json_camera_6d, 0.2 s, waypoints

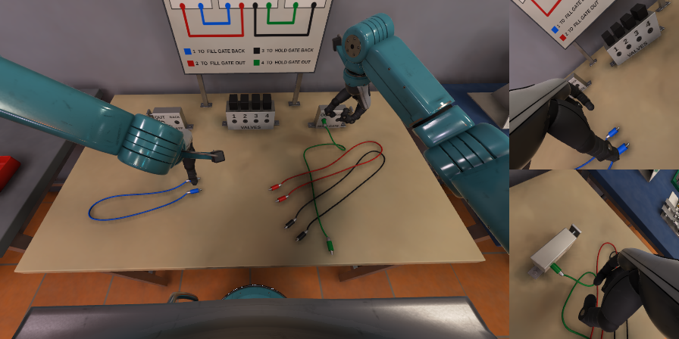R 229 -141 589, -42 52 74, 91 22 36, 10, tips 17 29 106, 18 65 107, 6 44 74. L -154 -12 506, 0 56 83, 25 80 -54, 47, tips 15 -2 126, 16 -85 120, 6 -43 75. Base. Head -1 56. Camera 521, 0 -56 -83
{"right": {"position": [0.229, -0.141, 0.589], "rotation": [-0.023, -0.826, 0.564, 0.906, 0.221, 0.361], "gripper": 0.010, "thumb": [0.017, 0.029, 0.106], "index": [0.018, 0.065, 0.107], "middle": [0.006, 0.044, 0.074]}, "left": {"position": [-0.154, -0.012, 0.506], "rotation": [0.969, -0.202, 0.140, 0.246, 0.804, -0.541], "gripper": 0.047, "thumb": [0.015, -0.002, 0.126], "index": [0.016, -0.085, 0.120], "middle": [0.006, -0.043, 0.075]}, "base": [0.000, 0.000, 0.000], "head": [-0.021, 0.978]}

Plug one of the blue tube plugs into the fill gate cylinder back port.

{"right": {"position": [0.229, -0.141, 0.589], "rotation": [-0.022, -0.826, 0.564, 0.906, 0.221, 0.360], "gripper": 0.011, "thumb": [0.017, 0.028, 0.106], "index": [0.018, 0.065, 0.107], "middle": [0.006, 0.044, 0.074]}, "left": {"position": [-0.167, 0.003, 0.510], "rotation": [0.969, -0.202, 0.140, 0.246, 0.804, -0.541], "gripper": 0.041, "thumb": [0.015, -0.003, 0.125], "index": [0.017, -0.074, 0.108], "middle": [0.006, -0.043, 0.074]}, "base": [0.000, 0.000, 0.000], "head": [-0.018, 0.976]}
